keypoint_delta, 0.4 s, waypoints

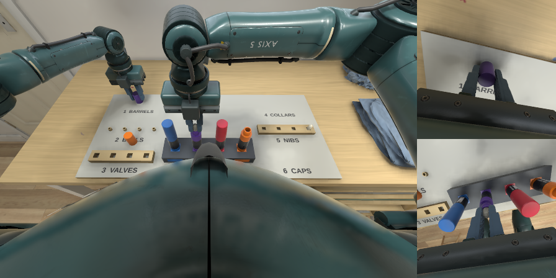R -34 322 246, 0 100 0, 100 0 0, 11. L -280 438 480, 1 100 1, 100 -1 0, 27. Base. Head 0 57. Camera 476, 0 84 54, 100 0 0

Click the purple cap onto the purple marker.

R500496500511499500489499500 L500501500473499500527499501 B500500500
